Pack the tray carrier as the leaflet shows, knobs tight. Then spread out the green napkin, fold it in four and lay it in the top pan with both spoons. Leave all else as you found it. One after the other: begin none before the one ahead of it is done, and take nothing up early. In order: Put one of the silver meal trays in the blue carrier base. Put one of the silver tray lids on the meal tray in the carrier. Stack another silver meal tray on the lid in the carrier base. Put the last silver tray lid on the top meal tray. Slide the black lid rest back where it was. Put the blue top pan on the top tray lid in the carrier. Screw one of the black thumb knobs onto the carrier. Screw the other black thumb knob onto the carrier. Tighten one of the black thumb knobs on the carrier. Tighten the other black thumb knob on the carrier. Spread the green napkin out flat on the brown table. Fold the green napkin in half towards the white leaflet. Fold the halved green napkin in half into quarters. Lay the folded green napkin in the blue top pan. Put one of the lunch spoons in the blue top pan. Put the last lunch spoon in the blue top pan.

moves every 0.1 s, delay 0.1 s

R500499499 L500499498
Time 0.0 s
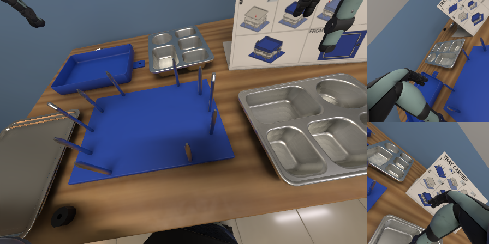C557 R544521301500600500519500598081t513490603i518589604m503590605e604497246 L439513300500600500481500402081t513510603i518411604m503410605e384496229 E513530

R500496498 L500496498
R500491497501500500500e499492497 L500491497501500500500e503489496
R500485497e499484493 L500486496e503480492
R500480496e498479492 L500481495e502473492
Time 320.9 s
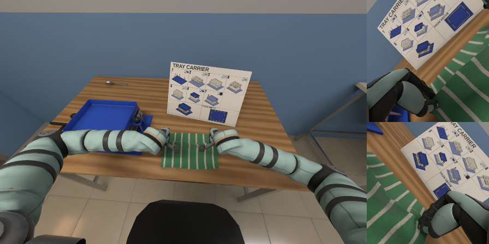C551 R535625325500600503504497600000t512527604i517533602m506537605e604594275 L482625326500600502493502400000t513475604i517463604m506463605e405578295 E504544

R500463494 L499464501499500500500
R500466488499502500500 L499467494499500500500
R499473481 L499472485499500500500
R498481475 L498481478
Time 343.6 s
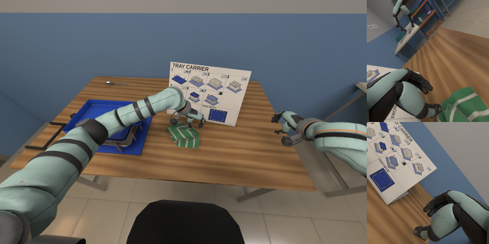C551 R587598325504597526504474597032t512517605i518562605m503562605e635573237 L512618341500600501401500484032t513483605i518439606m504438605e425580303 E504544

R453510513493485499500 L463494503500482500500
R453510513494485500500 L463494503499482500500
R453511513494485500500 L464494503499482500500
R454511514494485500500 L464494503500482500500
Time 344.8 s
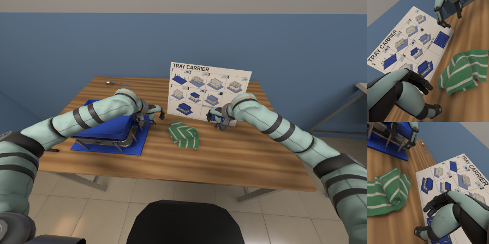C551 R535612341501600500448501586032t512517605i518562605m503562605e606585280 L470613345500600500437501422032t513483604i518439606m504438605e393572287 E504544

L499498499
hold
hold
hold
hold
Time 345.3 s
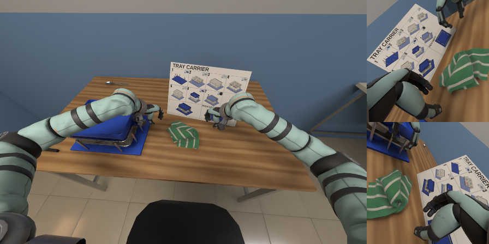C551 R534612341500600500448500585032t512517605i518562605m503562605e606585280 L470613345500600500438500422032t513483604i518439606m504438605e393572287 E504544

R501499499 L501499499
R502499499
L501498499
hold
hold
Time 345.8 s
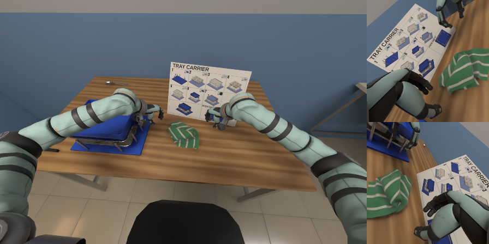C551 R535613341500600500448500585032t512517605i518562605m503562605e606586280 L470613345500600500437500422032t513483604i518439606m504438605e393572287 E504544

hold
L504499497500498500500t500495500i500507499m500505500
L508501495501495500500
L515503492502492499500t500495500i500506500m500505500
L521504488502488499500t500496500m500504500
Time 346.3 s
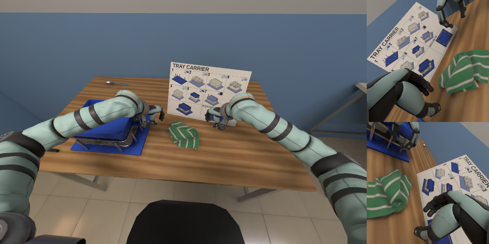C551 R535613341500600500448500585032t512517605i518562605m503562605e606586280 L473614343501600501443502418022t513479604i518445605m504443605e395574288 E504544

L525505486502485499500t500497499i500502499m500501499
L528506485503484499500t500499500i500501500m500502500e526523509
L529506484503484499500t500497500i500502500m500501500e530525509
L529506484503483499500t500492498i499506498m500503499
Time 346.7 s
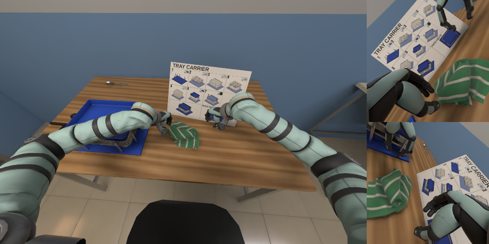C551 R535612341500600500448500585032t512517605i518562605m503562605e606585280 L485617337501600505464505407017t513476604i518447605m504445605e405583291 E504544

L528506484503483499500t500499500i500499500m500501500
L527508485503484499500t500502501
L521514488502488499500m500499501
L513521492501492499500
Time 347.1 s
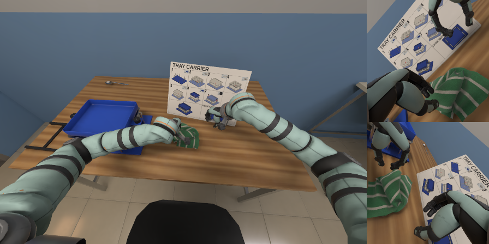C551 R534612341500600500448500586032t512517605i518562605m503562605e606585280 L496621332501600510486510401016t513475605i518446605m504446605e420593293 E504544

L506526495501496499500
L501527498
L499527499e499503496
L499525499
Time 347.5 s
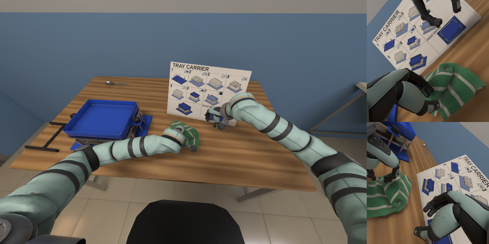C551 R535612341500600500448500585032t512517605i518562605m503562605e606585280 L498634331501599510490510401017t513476605i518446605m504446605e422598290 E504544

L500519499
L500513499
L499509499
L499507499
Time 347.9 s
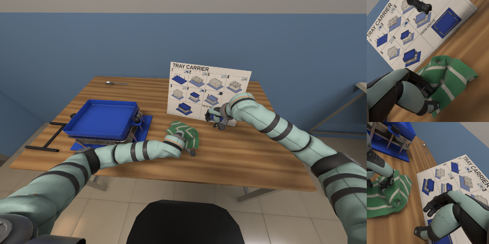C551 R534612341500600500448500585032t512517605i518562605m503562605e606585280 L498641331501599510490510401017t513476605i518446605m504446605e421600288 E504544

L500503499
Lt500496500i500503500m500503500
R500499500 Lt500494500i500505500m500505500
Li500505500m500505500
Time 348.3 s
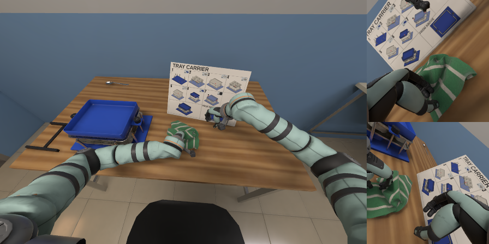C551 R535612341500600500448500585032t512517605i518562605m503562605e606586281 L498642331501599510490510401011t513472605i518448605m504448606e422600289 E504544

Lt500495500i500505500m500505500
Lt500495500i500506500m500506500
Lt500499500i500506500m500506500
Li500507499m500507499
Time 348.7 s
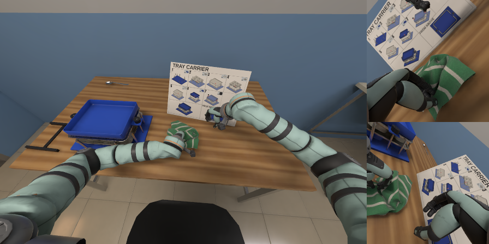C551 R535612341500600500448500585032t512517605i518562605m503562605e606586280 L498642331501599510490510401003t513469605i518453606m504453606e422600288 E504544

Li500507499m500507499
Li500506499m500508499
Lt500498500m500505499
Lt500491498i499504499m500503498
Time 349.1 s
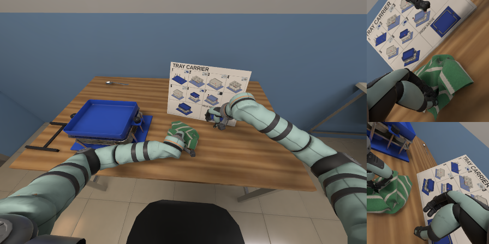C551 R535612341500600500448500585032t512517605i518562605m503562605e606585280 L498642331501599510490511401000t513469605i518460605m503459606e422600288 E504544

Lt501484495i499507497m500505497
Lt501480493i498510496m501507496
hold
hold
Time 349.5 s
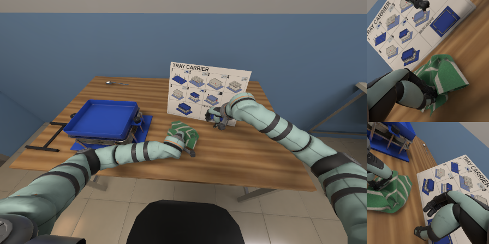C551 R535612341500600500448500585032t512517605i518562605m503562605e606585280 L498642331501599510490510401000t512462603i520463604m504462604e422600288 E504544

hold
Li496506497
Lm499505498
L500499499t503486493i497508496
L499495498t504485493i498510495m500506497
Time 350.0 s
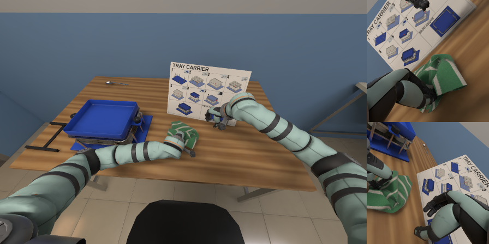C551 R535612341500600500448500585032t512517605i518562605m503562605e606585280 L498642331501599510490511401000t510461603i517463604m503463604e422600288 E504544

L499490496
L499484494
L499480493e500496503
L499476492e500496504
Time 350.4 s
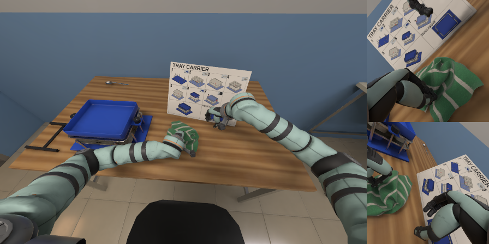C551 R535612341500600500448500585032t512517605i518562605m503562605e606585280 L498636329501599510490511401000t511460603i518464604m502462605e421599288 E504544

L499474491e502498503
L499479493t502504502i499496502m501498501e502499502
L500486495i499495502m501496501
L500493497
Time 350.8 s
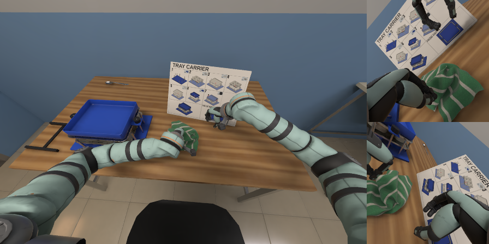C551 R535612341500600500448500585032t512517605i518562605m503562605e606585280 L498628326502599511490511401000t511461603i518460605m503461605e421599289 E504544

Lt501501500i500499500m500498500
Lt501503500i501500500
Lt501503500
L499498499t501501500i501501500
Lt500501500
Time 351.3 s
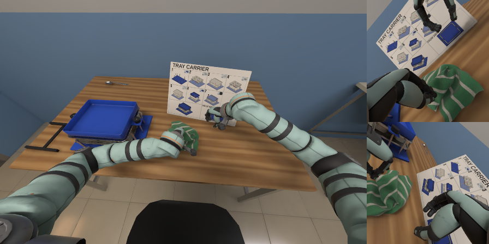C551 R535612341500600500448500585032t512517605i518562605m503562605e606585280 L498627326501599510490510401000t511461603i519459605m503460605e421599289 E504544

Lt500506500i501496501m499494501
L500499499t499515501i501488502m498490501
Lt499520502i502482502m498483502
Li500483501m500486501
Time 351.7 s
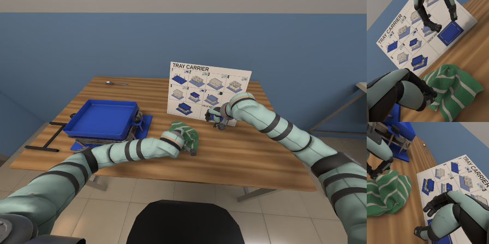C551 R535612341500600500448500585032t512517605i518562605m503562605e606585280 L498627326501599510490510401002t511469603i520455606m502453606e421599289 E504544

Lt501509500i500491499m501491500
Li499494498
Lt501501500i499497498
hold
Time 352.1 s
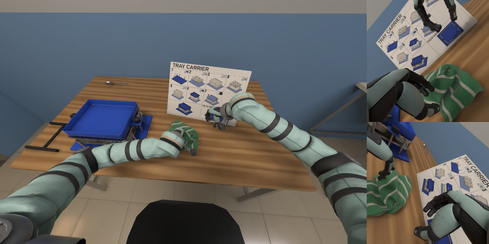C551 R535612341500600500448500585032t512517605i518562605m503562605e606585280 L498627326501599510490510401026t511480603i520442606m502441606e421599289 E504544

Lt501500501m501500500
L500499499t501499501i499501500m501501499
L500504499499499500500i499501500
L500511498498499501500t501499500
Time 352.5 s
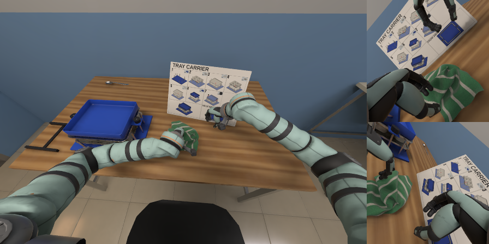C551 R535612341500600500448500585032t512517605i518562605m503562605e606585280 L498628326501600510491510401026t512480605i518442605m503442605e422599288 E504544

L500517497496498501500
L501521497495498500500
L501519499496499500500
L500515501498499500500e501499501
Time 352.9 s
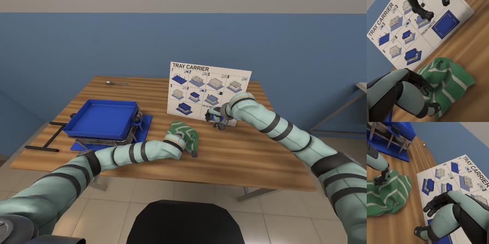C551 R535612341500600500448500585032t512517605i518562605m503562605e606585280 L498637325500600504493504400025t513479604i518442605m503442605e423602287 E504544

L500511502499499500500
L500508503
L500507502
L500506500
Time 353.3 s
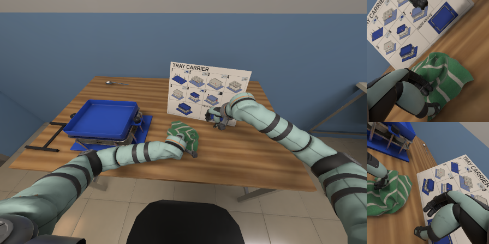C551 R535612341500600500448500585032t512517605i518562605m503562605e606585280 L498642327500600503494503400025t512480604i518442605m503442605e423601287 E504544

hold
Lt501496500i500505500m500505500
L499503500
Li500505500
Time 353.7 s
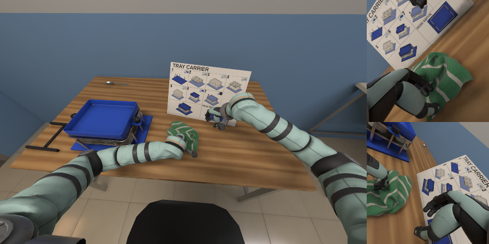C551 R535612341500600500448500585032t512517605i518562605m503562605e606586281 L499642327500600502494503400022t512479604i518444605m503444605e423601288 E504544

Lt500496500i500506500m500505500
Li500506500
Lt500496500i500506499m500505500
Lt500495500i500502499m500505500
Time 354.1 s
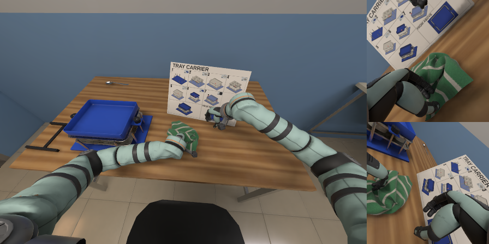C551 R535612341500600500448500585032t512517605i518562605m503562605e606586280 L499642327500600503494503400014t512476604i518449606m503451605e423601288 E504544

Lm500505500
Lt501500500m500505500
Lm500505500
Li500499500m500505500
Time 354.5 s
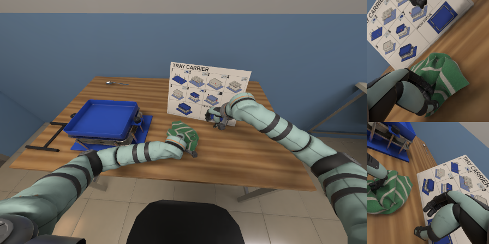C551 R535612341500600500448500585032t512517605i518562605m503562605e606586281 L499642327500600502494502400009t512475604i518450605m503457605e423601288 E504544

Lm500505500
Lt501497500i500501500m500501500
Lt501492498i500504499m500501498
Lt501487497i499507498m500502498
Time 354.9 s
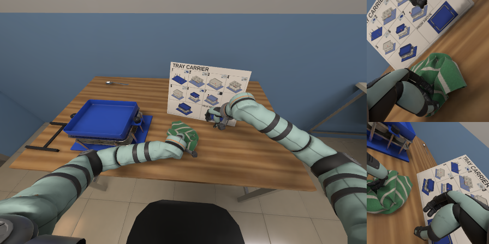C551 R535612341500600500448500585032t512517605i518562605m503562605e606586280 L499642327500600502493502400007t513474604i518451605m503460605e423601288 E504544

Lt501487496i499507498
hold
Lt501494498m501502499
hold
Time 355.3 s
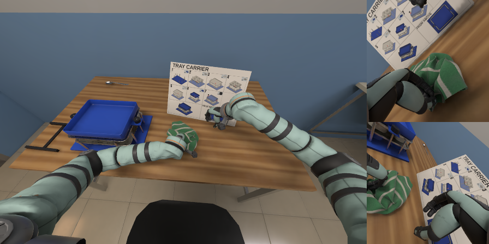C551 R535612341500600500448500585032t512517605i518562605m503562605e606585280 L498642327500600503494503400000t513467602i517455604m503461603e423601287 E504544

Li500503499m500502500
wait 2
Lt501493498i500504499
hold
L499499498t501488496i500507498m501503499
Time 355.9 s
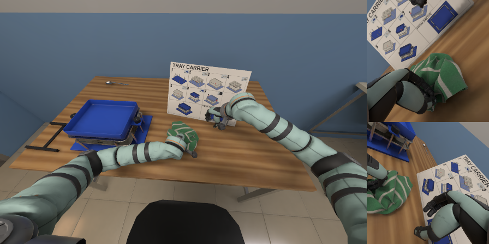C551 R535612341500600500448500585032t512517605i518562605m503562605e606585280 L498642327500600503494503400000t513467603i517455604m503463604e423601287 E504544

L499493497t501487495i500508497m501504498
L499484495t501487495i499509496
L499476494i499510496m500504498
L500475494e501496504
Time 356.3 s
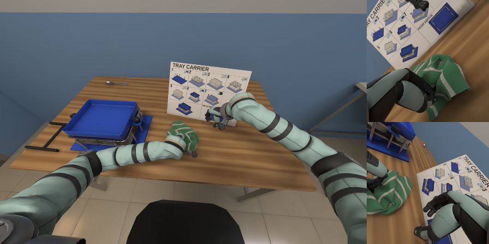C551 R535612341500600500448500585032t512517605i518562605m503562605e606585280 L498638325500600503494503400000t513465602i517455604m505463604e423601287 E504544

L500479495
L500486497t501487495
hold
Lm500504498
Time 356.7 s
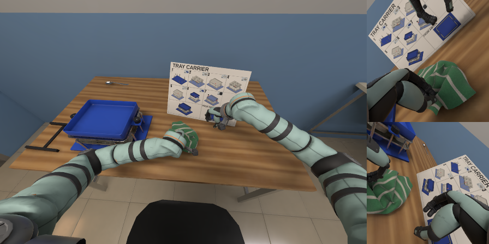C551 R535612341500600500448500585032t512517605i518562605m503562605e606585280 L498631324500600503494503400000t513465603i518455605m505464604e424601288 E504544

L499498499i499511496
L499498499i499511495
hold
Lt501486494m499504498
